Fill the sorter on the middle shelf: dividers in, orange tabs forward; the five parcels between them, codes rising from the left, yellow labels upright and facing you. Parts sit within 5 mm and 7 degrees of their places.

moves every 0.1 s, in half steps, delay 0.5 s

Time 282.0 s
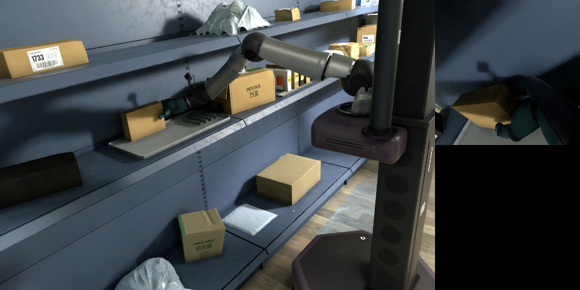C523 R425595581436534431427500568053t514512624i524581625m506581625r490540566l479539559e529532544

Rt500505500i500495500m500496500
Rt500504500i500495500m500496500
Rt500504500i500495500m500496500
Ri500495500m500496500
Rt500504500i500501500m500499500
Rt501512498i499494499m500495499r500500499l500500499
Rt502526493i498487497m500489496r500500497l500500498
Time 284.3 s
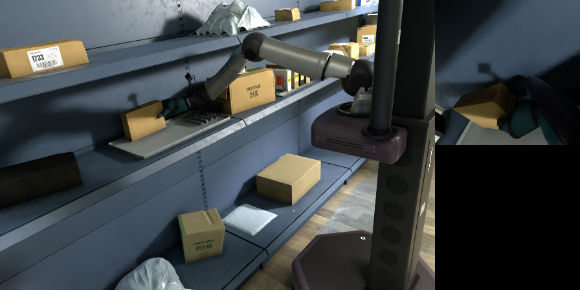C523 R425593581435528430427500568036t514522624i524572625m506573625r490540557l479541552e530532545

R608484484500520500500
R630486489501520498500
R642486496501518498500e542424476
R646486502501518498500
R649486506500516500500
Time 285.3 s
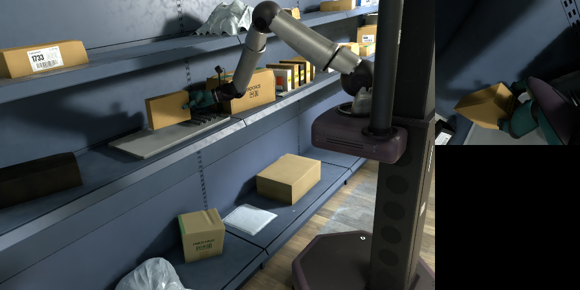C523 R459586577422524442440501580036t514522624i524572625m506573625r490542556l478542551e541507537

R648486518500514500500e540474519
R647486522500514500500
R646486528499514502500
R644486534499514502500
R644488540499514502500e535498545
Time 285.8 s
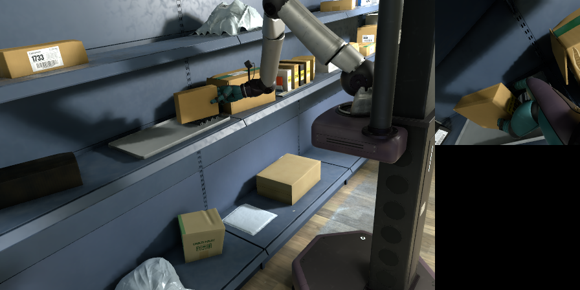C523 R488583579417525450449501586036t514522624i524572625m506573625r490542556l478542551e549498538

R642490544500516500500e535502547
R641492547500520500500e533506551
R640494549500524500500e536508554
R639496551499530502500e537512557
R636500552499534502500
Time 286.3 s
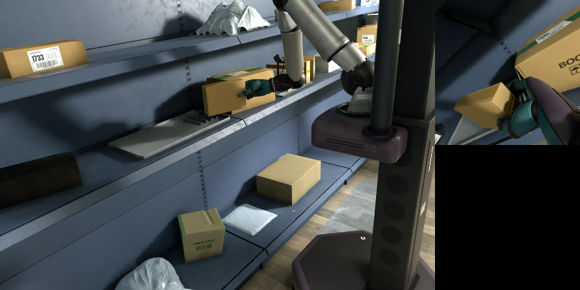C523 R517581585412525459458501591036t515522624i524572625m506572625r490543556l478542551e558494544

R636502554499538502500
R633504555499542502500
R632506557501546503500e542522556
R630510556501548503500e540526555
R630512558500548504500e542528556
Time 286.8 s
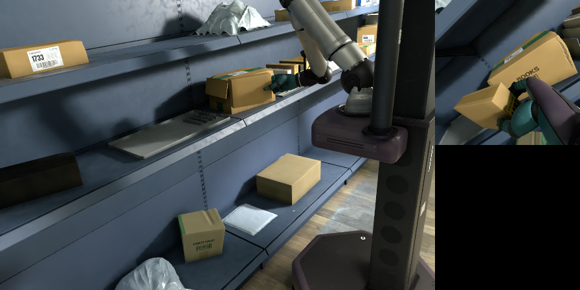C523 R544580596406526476475501597036t515522624i524572625m506572625r490543556l478542551e565495554

R629512560500548504500e545528553
R626514561500550504500e547528550
R621516563500550504500e543526544
R608516569501550503500e536522534
R590516574501548503500e524518525
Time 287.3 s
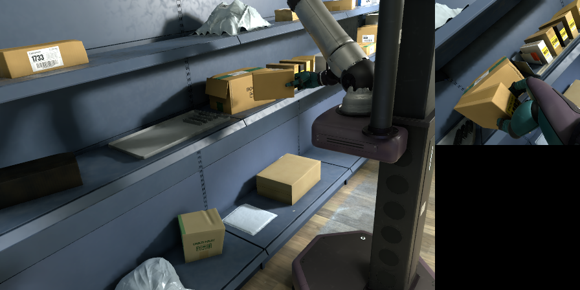C523 R571582609403525506506500600036t515522624i524572625m506572625r490543556l478542551e574499565

R564516581501546503500e507512514
R538516585501544503500
R514514592501542503500
R495514591500538500500
R485510578500532500500
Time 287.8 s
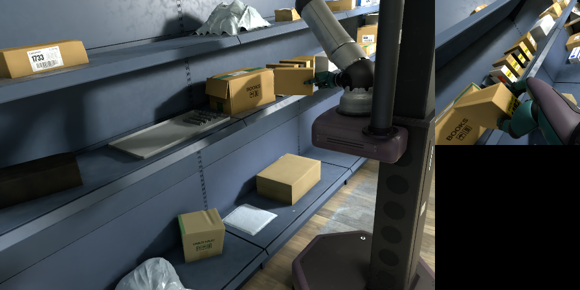C523 R594585623410523538539500592036t515522624i524572625m506572625r490543556l478542551e582504573

R484508560500524500500
R487502538
hold
hold
R498498499
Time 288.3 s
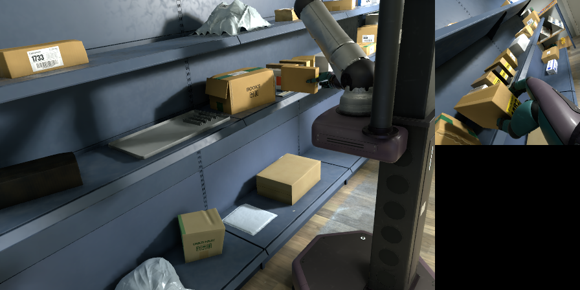C523 R599588642424522561562500578036t515522624i524572625m506572625r490543556l478542551e579506573

hold
hold
hold
hold
hold
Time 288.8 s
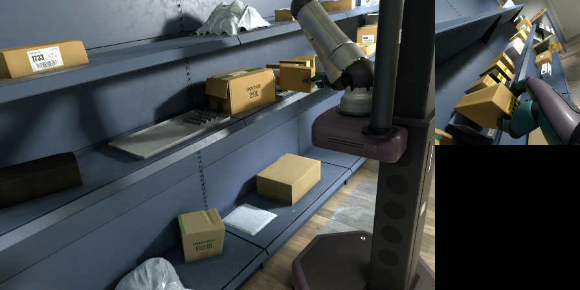C523 R598589647427522565567500574036t515522624i524572625m506572625r490543556l478542551e577506572

hold
R495498496
R489498495
R482498501
R480496507e485502494
R479496513502498501500
R479498515
R486498512
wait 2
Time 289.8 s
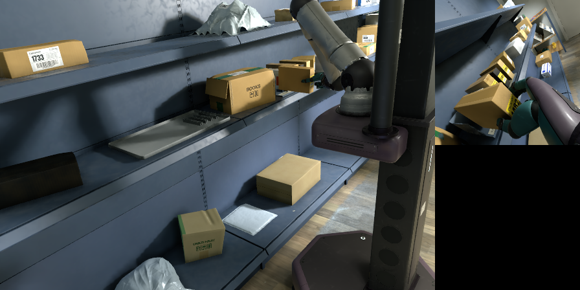C523 R596589647428522565567500574036t515522624i524572625m506572625r490543556l478542551e575505572

hold
R487502510500500500500
R473508523498500499500
R458514539497500497500
R449518546
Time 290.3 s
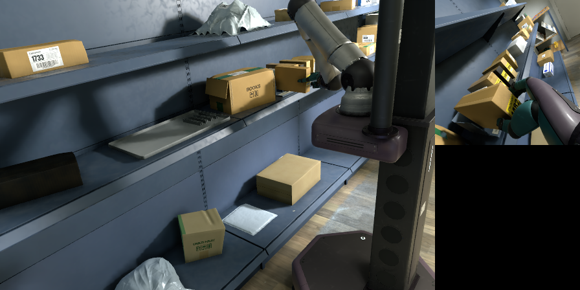C523 R592589650427522565566500575036t515522624i524572625m506572625r490543556l478542551e574506571

R445516549e468522500
R444514551499502497500
R445508549
R449506544
R459506535500500500500
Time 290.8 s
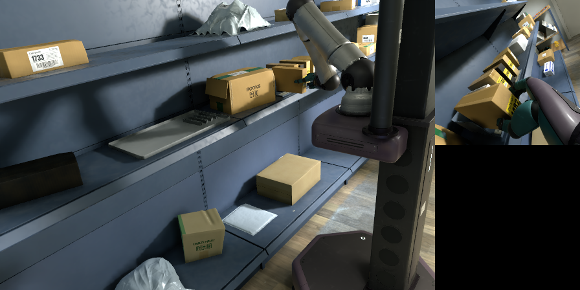C523 R587591655427524564566500575036t515522624i524572625m506572625r490543556l478542551e571507571

R470506525
R484506513
R493502506
hold
hold
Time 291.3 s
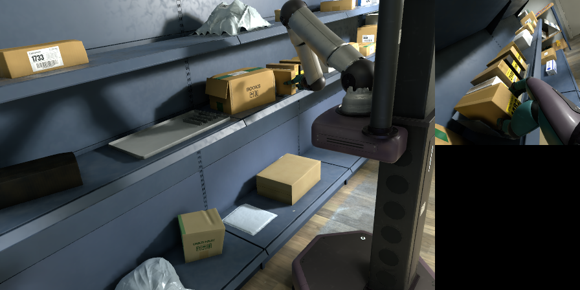C523 R576594665428525565567500575036t515522624i524572625m506572625r490543556l478542551e566511571

hold
R501498498t502529491i498484496m500487496
Rt501510498i499495499m500495499
Rt500499500i500501500m500501500
Rt500497500i500503500m500503500
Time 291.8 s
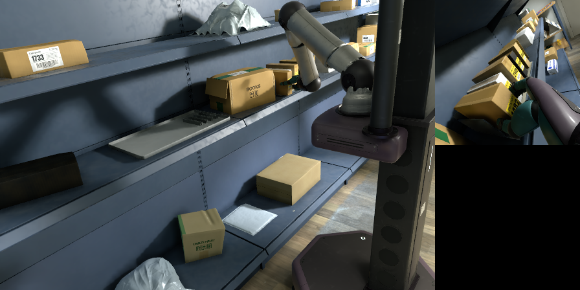C523 R574595667428525565567500575036t515521624i524572625m506572625r490543556l478542551e566512572

Rt500496500i500505500m500505500
Rt500493500i500507500m500508500r500498503l500499504
Rt500495500i500504500m500505500r500497504l500499503
Rt500498500i500501500m500501500r500499505l501498506
Rr500499503l500500503
Rt500501500l500500503
Rr500500502l500500502
Rr500500502
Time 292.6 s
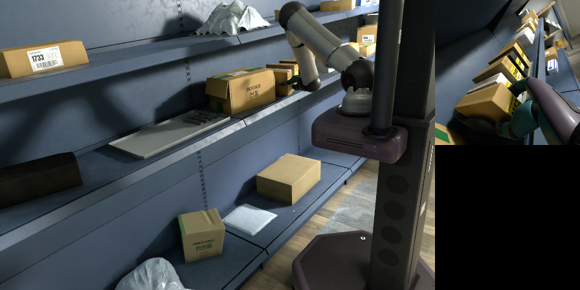C523 R574595667428525565567500575051t515514624i524580625m506580625r490541558l478541553e566512572

R504498495r500500502
R518492484r500500502l500500501
R532488470r500500502
R547482459r500500502e516480494
R551482454e516480494
R543482464500504500500l501499501
R533484477500508500500
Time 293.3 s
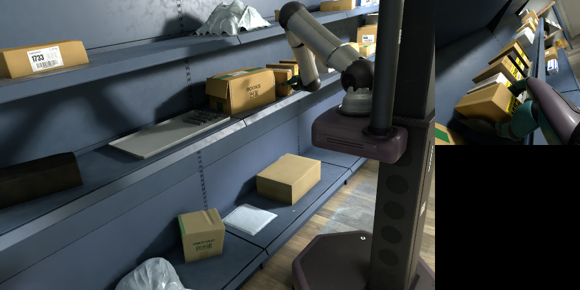C523 R574595666428525565567500575049t515514624i524579625m506579625r490540563l478540558e566512572

R524486490500520500500
R522482500500530500500
R524480505500542500500
R526478506500548500500
R524480505500544500500
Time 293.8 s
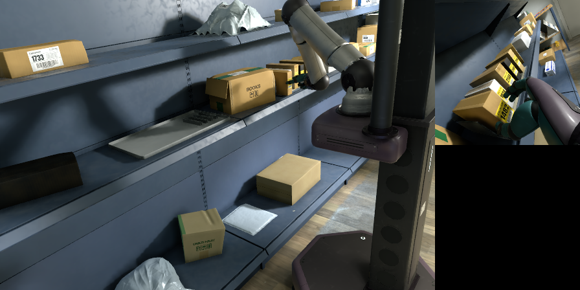C523 R583592659429525565568500574049t515514624i524579625m506579625r490540566l478539559e569508570

R517484505500536500500
hold
hold
hold
R501498498500502500500
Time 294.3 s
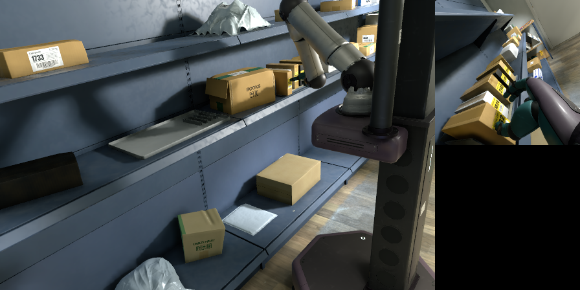C523 R588588660446525580583499556049t515514624i524579625m506579625r490540566l479539560e563505564

Re493502497
R501498498
hold
hold
R492498508499500502500
